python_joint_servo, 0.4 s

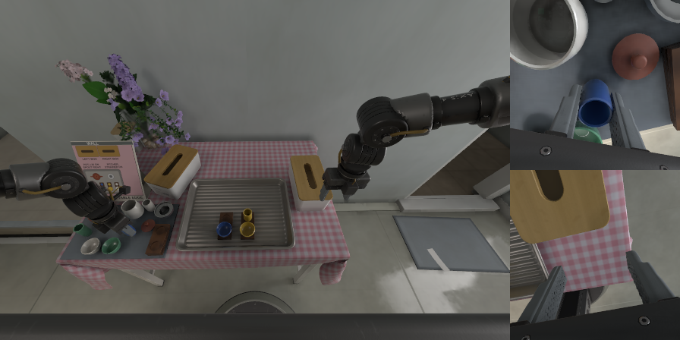R joints 106 35 -122 120 -64 1 -11, 451 -257 162, 0 0 -100, 4 -100 0, 68. L joints 88 65 -122 111 -58 -12 -77, 389 448 41, 0 0 -100, -50 -87 0, 31. Torso joints 737. Base. Head 0 50. Camera 127 0 679, 64 0 -77, 0 -100 0
right.servo_j([1.858, 0.618, -2.134, 2.093, -1.115, 0.018, -0.198])
right.gripper.move(0.068)
left.servo_j([1.542, 1.129, -2.136, 1.942, -1.019, -0.214, -1.337])
left.gripper.move(0.031)
torso.move(0.737)
base.move(0.000, 0.000, 0.000)
head.move(0.000, 0.871)

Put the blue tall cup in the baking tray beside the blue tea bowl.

right.servo_j([1.862, 0.620, -2.133, 2.092, -1.116, 0.023, -0.200])
left.servo_j([1.655, 1.098, -2.134, 2.052, -1.116, -0.183, -1.159])
left.gripper.move(0.000)
torso.move(0.735)
head.move(0.001, 0.872)
